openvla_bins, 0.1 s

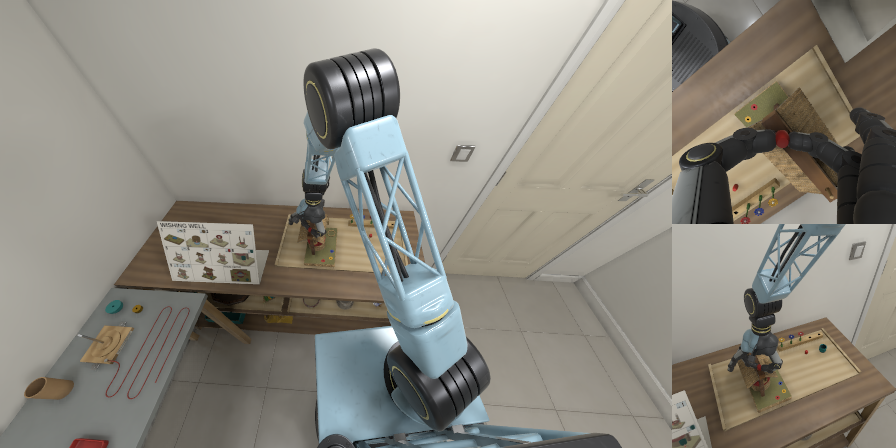R -114 29 996, -14 66 74, -73 -58 37, 11, tips 0 -20 156, 30 95 176, 0 14 158, -30 94 176. Camera 998, 0 -64 -76

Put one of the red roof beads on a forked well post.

128 129 129 128 128 128 1 128 129 128 128 128 128 128 126 127 128 128 128
